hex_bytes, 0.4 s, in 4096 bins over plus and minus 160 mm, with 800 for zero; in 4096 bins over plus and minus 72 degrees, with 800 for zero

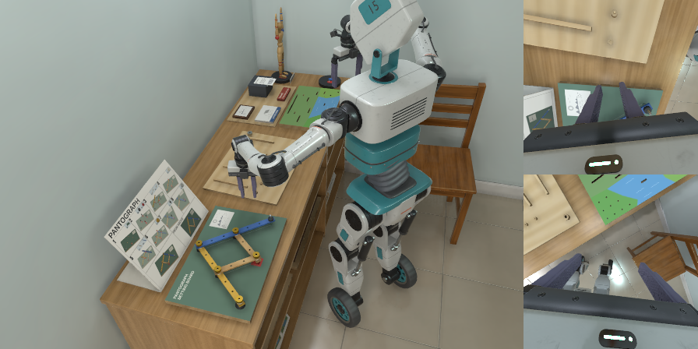R 307 1012 1776, 0 100 0, 84 0 54, 128. L -150 1242 1300, 1 100 -1, 100 -1 -8, 38. Base. Camera 1344, -5 66 75, 100 8 0

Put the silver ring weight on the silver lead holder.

800800800800800800000C273EB7FC805800831B33800800800
